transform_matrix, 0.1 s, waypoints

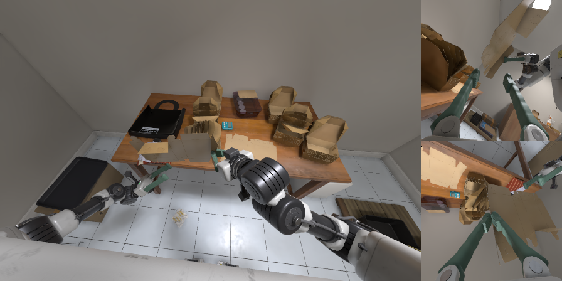R 452 16 318, 63 44 -63, -59 81 -2, 0. L 435 244 156, 35 -79 50, -91 -14 40, 60. Head 6 52. Camera 160 8 767, 62 6 -78, 10 -100 0
right matrix: -0.500 -0.589 0.635 0.452 -0.387 0.808 0.444 0.016 -0.774 -0.024 -0.632 0.318; gripper: 0.000
left matrix: 0.243 -0.906 0.346 0.435 0.591 -0.144 -0.793 0.244 0.769 0.397 0.501 0.156; gripper: 0.060
head: 0.097 0.902

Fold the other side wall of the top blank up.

right matrix: -0.498 -0.592 0.634 0.450 -0.390 0.806 0.446 0.016 -0.774 -0.025 -0.632 0.318
left matrix: 0.267 -0.894 0.359 0.465 0.590 -0.143 -0.795 0.232 0.762 0.424 0.489 0.184
head: 0.089 0.901
